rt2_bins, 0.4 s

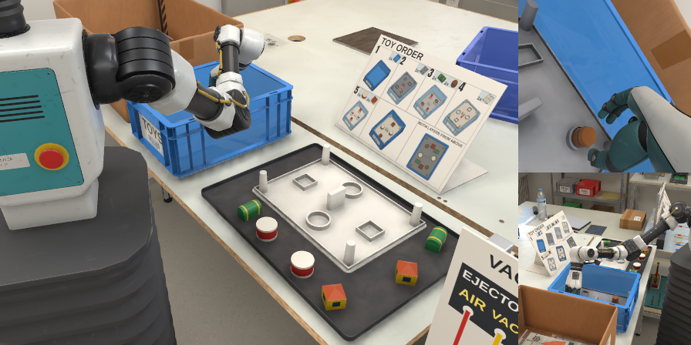R 582 -408 86, 10 -10 -99, 74 67 1, 45, tips 15 16 125, 24 77 126, 6 77 126, -10 40 66, -22 39 60. Base. Camera -743 -204 746, 79 -18 -58, -23 -97 -1

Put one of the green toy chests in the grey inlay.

0 121 128 191 140 143 117 135 128 128 128 128 128 128 128 128 128 128 128 128 128 128 128 128 128 128
